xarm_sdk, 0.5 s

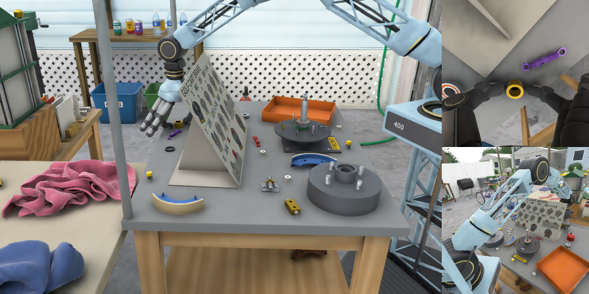R 692 -547 6, 0 -1 -100, 98 21 0, 41, tips 0 -33 158, 30 125 157, 0 31 160, -30 122 159. Base. Camera 1054 708 555, -35 -83 -44, -92 39 -1
arm.set_servo_cartesian([692.4, -546.6, 6.3, -179.9, 0.3, 102.0])
arm.set_gripper_position(229)
arm.move_thumb(0.0, -33.5, 157.7)
arm.move_index(30.3, 124.7, 157.0)
arm.move_middle(0.0, 30.8, 160.2)
arm.move_ring(-30.3, 122.0, 159.4)
base.move(0.0, 0.0, 0.0)

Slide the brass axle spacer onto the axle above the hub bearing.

arm.set_servo_cartesian([692.1, -546.7, 6.9, -179.9, 0.3, 102.0])
arm.set_gripper_position(166)
arm.move_thumb(0.0, -27.5, 157.7)
arm.move_index(30.3, 124.8, 157.3)
arm.move_middle(0.0, 25.8, 160.2)
arm.move_ring(-30.3, 125.0, 156.4)
